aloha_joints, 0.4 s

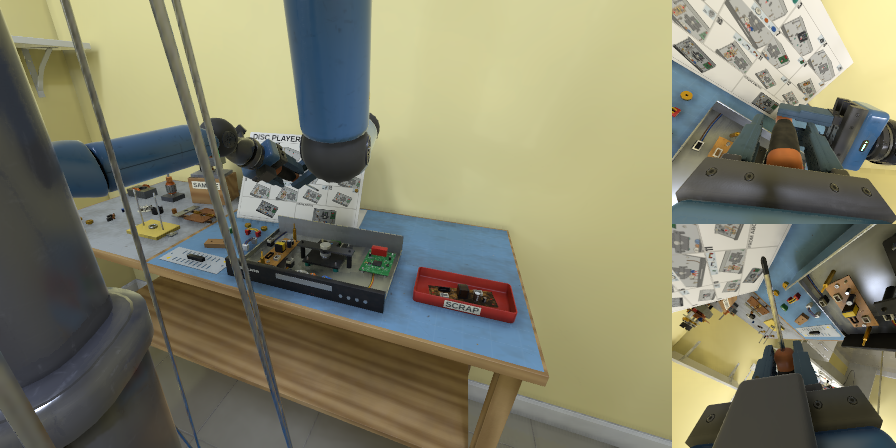R joints 15 9 85 52 -91 43, 526 -154 194, 23 76 -62, -74 -28 -61, 26. L joints -39 1 93 1 -37 -138, 508 -138 209, 65 -54 -53, -19 -79 58, 56. Torso joints 836. Base. Camera -272 -214 436, 90 -6 -43, -6 -100 1
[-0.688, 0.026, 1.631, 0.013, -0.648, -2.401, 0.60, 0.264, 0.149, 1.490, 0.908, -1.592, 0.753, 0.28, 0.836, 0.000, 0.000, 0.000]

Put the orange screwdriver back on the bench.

[-0.682, -0.097, 1.851, 0.019, -0.745, -2.408, 0.60, 0.267, 0.148, 1.496, 0.907, -1.596, 0.760, 0.23, 0.836, 0.000, 0.000, 0.000]
